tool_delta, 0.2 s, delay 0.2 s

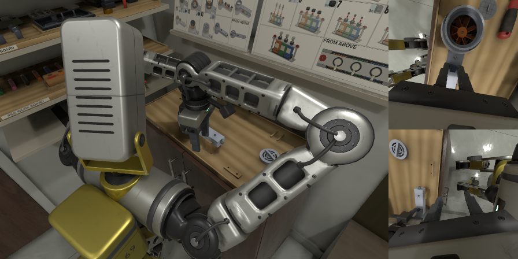R -20 432 438, 0 100 0, -42 0 -91, 52. L -27 567 671, -12 98 13, 75 0 66, 23. Base. Camera 683, -6 67 74, 100 9 0

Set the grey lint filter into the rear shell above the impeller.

R531463533500500472536 L523506463500499501497 B500500500
